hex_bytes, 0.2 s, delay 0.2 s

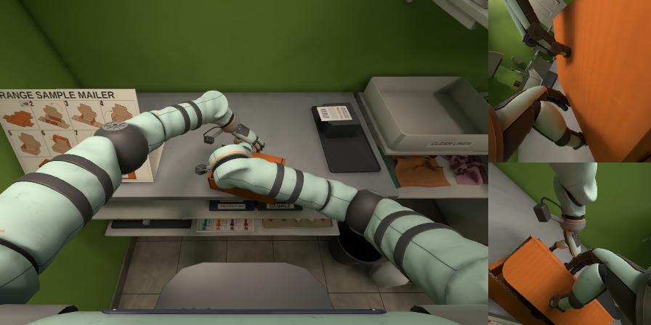R -3 514 354, 4 99 13, 28 -13 95, 52, tips 13 5 104, 17 70 105, 4 70 105. L 13 584 466, 5 99 15, -97 1 24, 56, tips 12 -5 105, 17 -74 105, 4 -74 105. Base. Head 0 54. Camera 1527, 0 82 57, 100 0 0

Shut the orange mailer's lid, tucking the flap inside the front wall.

80380A8088008008009208008008008008008008008008008008008008008008004E5800800800800800800800800800800800800800800
